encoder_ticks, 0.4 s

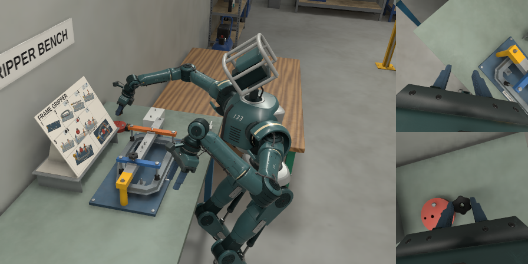R joints 103 72 -109 76 -100 64 38, 534 -570 61, 36 -22 -91, -51 -86 1, 38. L joints 91 61 -54 103 -99 109 41, 483 344 259, 40 4 -92, 8 -100 0, 49. Torso joints 334. Base. Camera 779 1351 1086, -30 -80 -51, -95 32 5
3219,2872,805,2914,913,2779,2478,38,3083,2746,1429,3216,919,3283,2511,49,334,0,0,2048

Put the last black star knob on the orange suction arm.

3273,2921,856,3120,906,2871,2467,29,3083,2746,1429,3216,919,3282,2511,49,334,0,0,2048
